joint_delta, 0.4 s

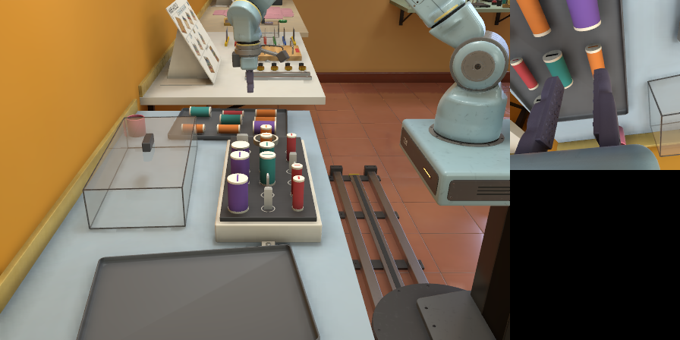R joints 24 42 7 94 -22 55 -28, 574 -186 140, -3 0 -100, 2 100 0, 29. Torso joints 522. Base. Camera 546 1113 514, 1 -90 -43, -100 -1 0

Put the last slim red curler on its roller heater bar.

R677555591545612165455500 B500500500
